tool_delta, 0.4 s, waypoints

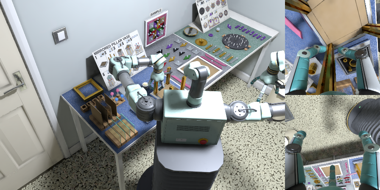R 702 1074 1040, 0 100 0, -100 0 5, 142, tips 0 -82 147, 71 41 147, -71 41 147. L 107 1262 1259, 0 100 1, 72 1 -69, 39, tips 0 24 146, 25 -14 146, -26 -15 146. Base. Camera 1329, 0 73 68, 100 -1 0

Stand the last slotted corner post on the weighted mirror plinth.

R500500500500500500500t500500500m500500500 L500500484500500500501t500503501i499500501m502501501 B500500500
